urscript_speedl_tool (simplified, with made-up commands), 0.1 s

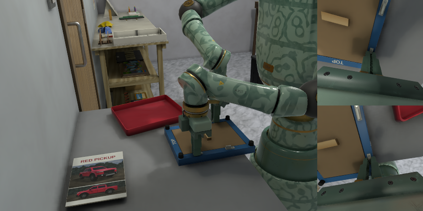R 168 470 855, 1 100 0, -22 0 98, 8. L 79 468 667, 0 100 0, 22 0 -98, 3. Base. Camera 506, -3 43 90, 100 6 0

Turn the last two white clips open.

right: speedl(in_tool([0.000, 0.000, 0.000, 0.00, 0.00, 0.00]), a=5)
right: rq_move(255)
left: speedl(in_tool([-0.003, 0.001, 0.000, -0.01, 0.00, -0.02]), a=5)
left: rq_move(255)
set_base([0.000, 0.000, 0.00])
